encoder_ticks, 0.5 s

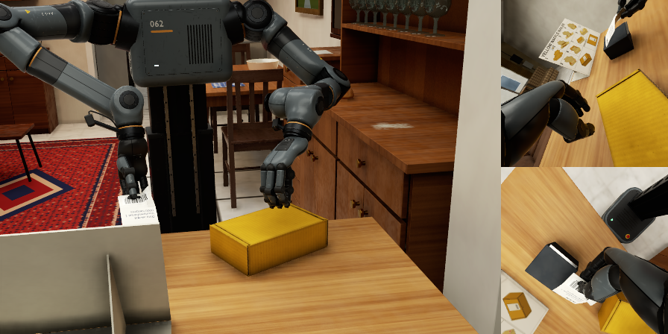R joints 74 73 -110 133 33 -55 -85, 500 -181 161, 87 6 -50, -49 -3 -87, 0, tips 16 42 122, 24 52 124, 6 53 124, -13 48 121. L joints 27 44 -38 104 51 -55 -13, 601 132 152, 16 5 -99, -57 82 -5, 24, tips 17 -27 124, 25 -68 125, 6 -67 124, -14 -67 121. Torso joints 763. Base. Camera 1692 -204 589, -93 23 -30, 25 97 -3
2887,2880,796,3563,2425,1428,1086,0,16,42,122,24,52,124,6,53,124,-13,48,121,2358,2550,1615,3232,2626,1422,1899,24,17,-27,124,25,-68,125,6,-67,124,-14,-67,121,763,0,0,2048

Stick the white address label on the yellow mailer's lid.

2919,2634,835,3466,2483,1357,1125,0,22,72,106,22,32,115,6,43,119,-12,48,121,2368,2542,1611,3218,2625,1425,1897,23,17,-27,124,25,-68,125,6,-66,125,-15,-67,121,763,0,0,2048
